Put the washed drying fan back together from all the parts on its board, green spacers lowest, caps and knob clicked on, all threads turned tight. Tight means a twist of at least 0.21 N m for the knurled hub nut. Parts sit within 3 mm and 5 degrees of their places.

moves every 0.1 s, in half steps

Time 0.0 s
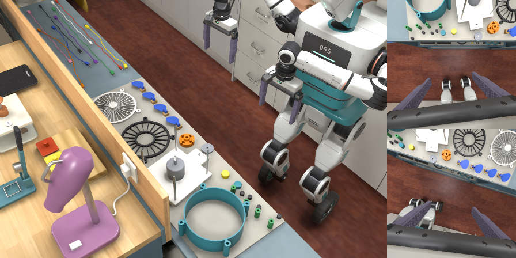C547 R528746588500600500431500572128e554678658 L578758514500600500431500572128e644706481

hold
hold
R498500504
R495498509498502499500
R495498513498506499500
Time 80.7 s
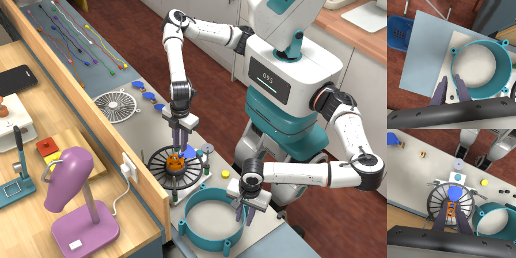C547 R489781491498600497578500437024e484697566 L543793421500600500411500545025e617715413

R491420545500466500500
R485434566502466498500
R482454582502466498500
R478474591500466498500
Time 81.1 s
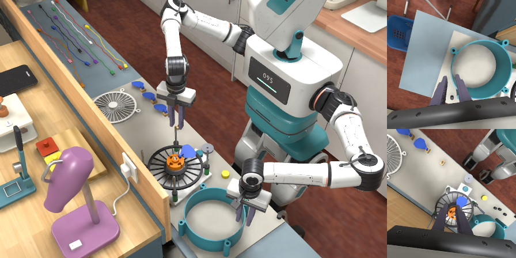C547 R485766508499600497593499463024e483694582 L543793421500600500411500545025e617715413

R477492597500466498500e495510597
R478506600502466498500
R479516598502466498500
R477526595502466498500
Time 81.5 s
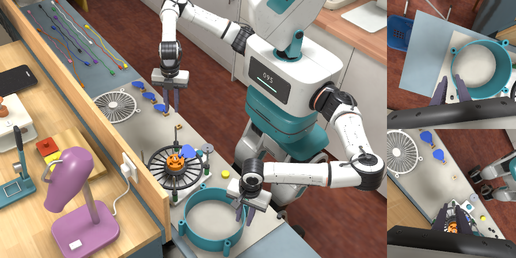C547 R480768530501600497599498488024e483698604 L543793421500600500411500545025e617715413

R478532593502466500500
R478538591500466500500
R481544588500466498500
R481548586502466498500
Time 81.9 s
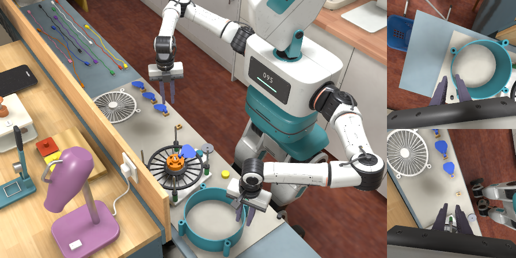C547 R476777550503600497599498515024e486710624 L543793421500600500411500545025e617715413

R480554584500466500500
R480560580500466500500
R483564576500464500500
R485570564500466500500
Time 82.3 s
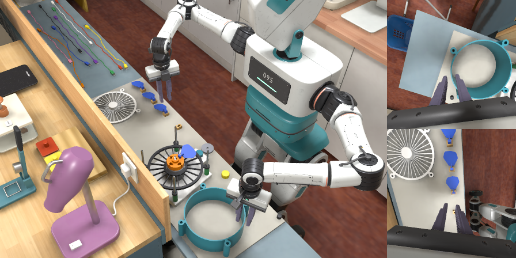C547 R472790567504600496591498540024e494721639 L543793421500600500411500545025e617715413

R488574553500468500500
R491566537500472500500
R496550520500480500500
R498530508500490500500
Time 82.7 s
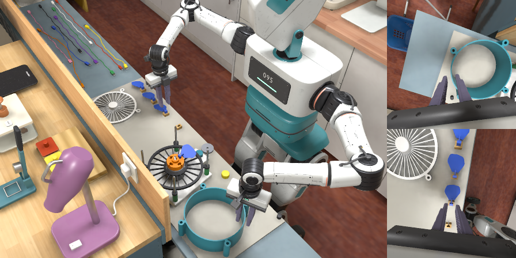C547 R470804574505600497583497556024e499726643 L543793421500600500411500545025e617715413

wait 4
R500500500
hold
hold
R500512498502498500500
